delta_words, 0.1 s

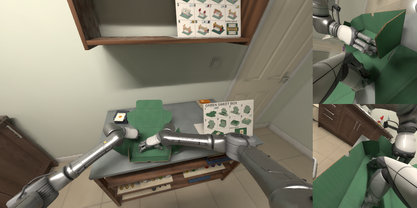R -35 710 407, -1 100 2, -100 -1 -3, 104, tips 7 -27 125, 25 128 125, 6 130 124, -11 130 121. L -171 661 496, -11 82 56, -99 -11 -3, 0, tips 17 -41 134, 25 -56 135, 6 -55 134, -11 -54 131. Base. Camera 717, 0 59 81, 100 0 0

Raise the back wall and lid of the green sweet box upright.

R right 2 down 18 tipnear 1t500499499i500501500m496498503r500499499 L down 12 near 13 tipaway 2 tipleft 2t500483494i498509496m500501500r500502499 B500500500
